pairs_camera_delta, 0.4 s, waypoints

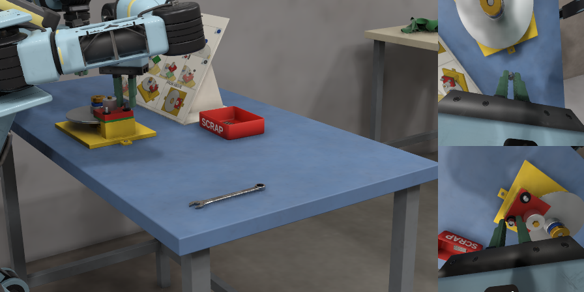R -227 -108 1771, 3 95 32, -97 -6 25, 22. L -371 -204 1945, 2 95 31, -100 1 2, 12. Base. Camera 533, -2 -95 -31

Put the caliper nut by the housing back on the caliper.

R: position x=+0 y=+0 z=+0 rotation rx=-1.4 ry=-51.4 rz=-16.7 | L: position x=+0 y=-1 z=+0 rotation rx=+0.0 ry=+0.3 rz=+0.0 grip=-12 | base forward=+0 left=+0 turn_left=+0.0
